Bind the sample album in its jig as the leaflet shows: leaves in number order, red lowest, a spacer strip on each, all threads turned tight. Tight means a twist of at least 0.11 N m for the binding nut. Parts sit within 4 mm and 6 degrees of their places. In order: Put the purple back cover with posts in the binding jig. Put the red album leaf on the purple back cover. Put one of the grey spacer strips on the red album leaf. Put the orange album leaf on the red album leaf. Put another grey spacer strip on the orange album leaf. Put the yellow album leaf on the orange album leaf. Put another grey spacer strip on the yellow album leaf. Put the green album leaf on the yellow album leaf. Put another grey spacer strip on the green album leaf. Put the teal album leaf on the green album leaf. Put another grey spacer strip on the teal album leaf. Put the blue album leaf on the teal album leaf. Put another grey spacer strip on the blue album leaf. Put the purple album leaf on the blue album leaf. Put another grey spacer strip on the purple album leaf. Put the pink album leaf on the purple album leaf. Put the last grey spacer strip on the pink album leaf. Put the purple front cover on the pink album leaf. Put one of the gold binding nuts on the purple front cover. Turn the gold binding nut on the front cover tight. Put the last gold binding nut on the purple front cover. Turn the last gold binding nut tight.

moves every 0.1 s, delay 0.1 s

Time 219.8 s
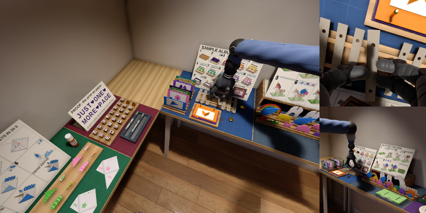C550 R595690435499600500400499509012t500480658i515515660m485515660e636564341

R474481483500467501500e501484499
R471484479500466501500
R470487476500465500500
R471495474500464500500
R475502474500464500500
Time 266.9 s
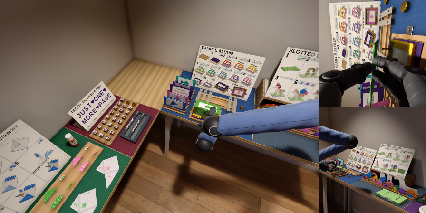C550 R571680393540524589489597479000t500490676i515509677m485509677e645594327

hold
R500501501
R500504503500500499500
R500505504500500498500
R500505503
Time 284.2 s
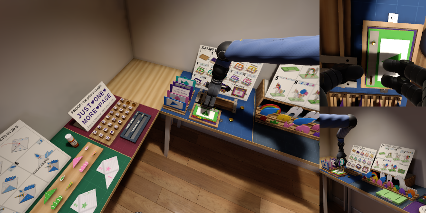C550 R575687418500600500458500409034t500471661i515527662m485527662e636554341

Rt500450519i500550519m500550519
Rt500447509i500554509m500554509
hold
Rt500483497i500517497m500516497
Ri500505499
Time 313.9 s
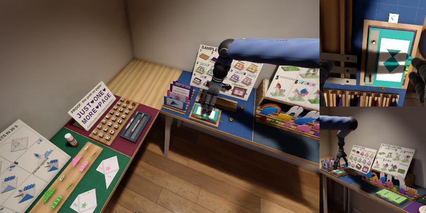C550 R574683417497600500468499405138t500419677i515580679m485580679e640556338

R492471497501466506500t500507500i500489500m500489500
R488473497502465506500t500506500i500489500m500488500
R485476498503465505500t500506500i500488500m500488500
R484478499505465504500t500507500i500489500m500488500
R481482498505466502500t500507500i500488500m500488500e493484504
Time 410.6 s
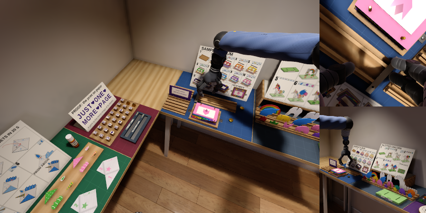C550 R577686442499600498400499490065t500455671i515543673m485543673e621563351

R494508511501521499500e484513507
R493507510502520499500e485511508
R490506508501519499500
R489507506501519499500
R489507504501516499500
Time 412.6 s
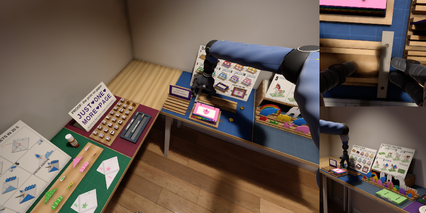C550 R573701449500600500410500543065t500455671i515543673m485543673e611575355

R509498495
R510498494
R510498494
R508498495
R504497497
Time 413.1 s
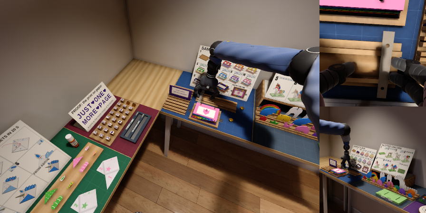C550 R578701446500600500410500543065t500455671i515543673m485543673e616575352

R500496499t500502497i500496494m500496494
R497490500t500509491i500488487m500488487
R494485501t500512488i500488489m500489489
R494487501i500490494m500490494
R494492501t500505495i500493498m500493498
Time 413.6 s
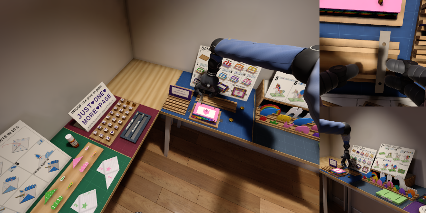C550 R577696447500600500410500543040t500467660i515530661m485530661e616573353

R495495501t500502499i500494500
R495495501t500503500i500496500m500496500
R494495501t500505501
R494494501t500504500i500500499m500500499e491497505
R494494501t500504499i500499499m500499499
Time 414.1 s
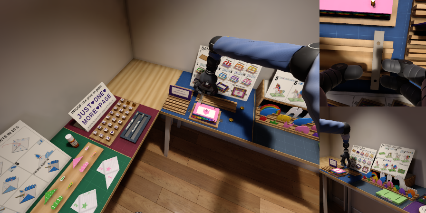C550 R574694448500600500410500543029t500473659i515524660m485524660e614571354

R495494501t500499500i500499500m500499500
R497497500t500500499i500498500m500498500
Rt500499500i500501500m500501500
Rt500502500i500501500m500500501
hold
R499499499
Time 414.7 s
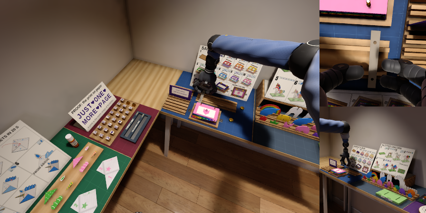C550 R573693449500600500410500543027t500475658i515524660m485524660e613570354

R498505499
R497511499
R497514499
R498513500501501500500
R498512499
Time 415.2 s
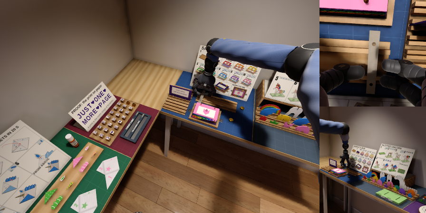C550 R573699449500600500410500543026t500475658i515524660m485523660e611574355

R498511498
R499507499
R499502500
R499499499
hold
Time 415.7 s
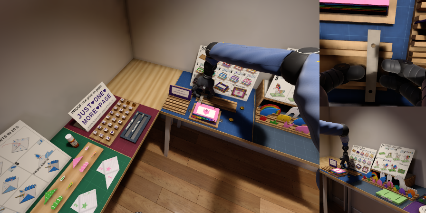C550 R572703449500600500410500543026t500475658i515524660m485523660e611577355

R499498499t500504500i500495500m500495499
hold
Rt500504501m500495500
Rt500503500i500495500m500495500
Rt500503500i500495500m500495500
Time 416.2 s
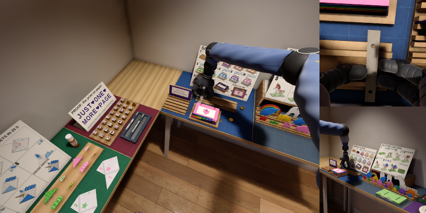C550 R572703449500600500410500543016t500480659i515518660m485518660e611577355

Rt500503500i500495500m500495500
Rt500499500i500500499m500500499
Rt500501498i500500499m500499499
Ri500500499
Rt500503499i500498500m500498500
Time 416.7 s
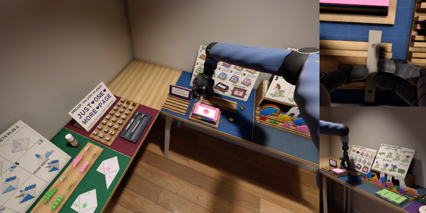C550 R572703449500600500410500543012t500481658i515516659m485515659e611577355

hold
hold
hold
R499498499
R499495499
R500489499500499500500
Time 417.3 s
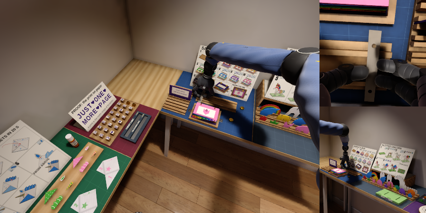C550 R572703449500600500410500543011t500482658i515516660m485515660e611576355

R502482498500496500500
R505475496499489500500i500497499m500497499
R508470492499481500500
R509468486500473501500e517474495
R507471479500467501500
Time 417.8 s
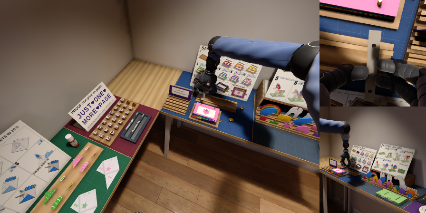C550 R575691447500600500403500522011t500481658i515515660m485515660e618566352

R503475474500466500500
R498481469500466500500
R493487464501465500500
R492493461501464500500e521485486
R492501461500464499500e515487490
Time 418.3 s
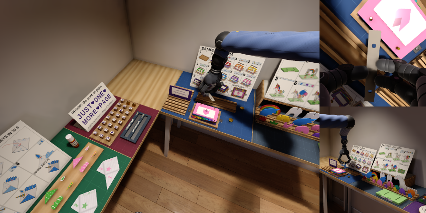C550 R575682431499600502410500457011t500481658i515515660m485514660e632555344

R493508463499465499500
R495513469499467499500
R498516477498471500500
R500514484498480500500
R500509491499488500500
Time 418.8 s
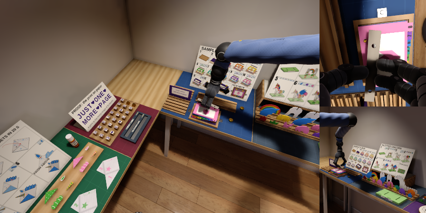C550 R572688415500600501451501413011t500481658i515515660m485514660e636553341

R500504495499494500500
hold
hold
hold
hold
R501499504
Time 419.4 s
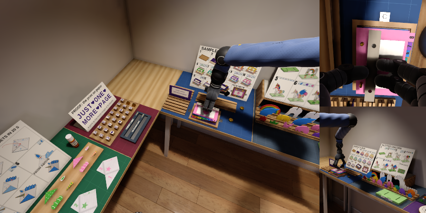C550 R573690413500600500458500409011t500481658i515515660m485514660e636553341

R503500509500499500500
R503501511
R503501509
R501500505501499499500
R499500500
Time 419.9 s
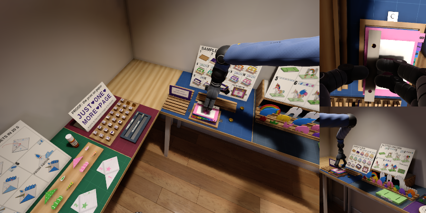C550 R575691418500600500459500409011t500481658i515515660m485514660e634554342

R499501499
R499502499
R499502500
R499503500
R499504499
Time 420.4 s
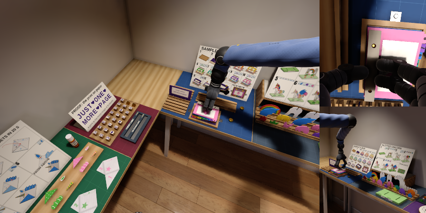C550 R575693418500600500459501409011t500481658i515515660m485514660e634555343

R499505498
hold
hold
hold
Rt500501500i500499500m500499500
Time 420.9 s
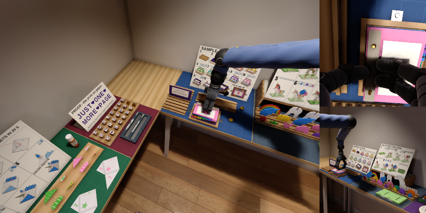C550 R575695418500600501459501409011t500481658i515515660m485514660e634556343

Rt500500501i500499500m500499500
Rt500498500i500502500m500502500
R499499499t500497500i500503500m500503500
Rt500495500i500505500m500505500
Rt500492500i500509500m500510500
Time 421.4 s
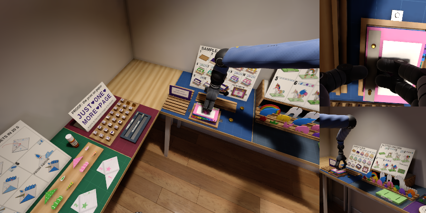C550 R575695418500600501459501409016t500478659i515517660m485517660e634557343

Rt500495500i500508500
hold
hold
hold
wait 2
R499496500
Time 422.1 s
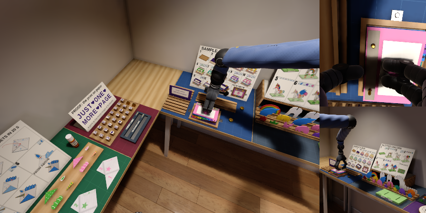C550 R575695418500600501459501409030t500473659i515525660m485525660e634557343

R499491500
R499485499
R499480498
R499481499
hold
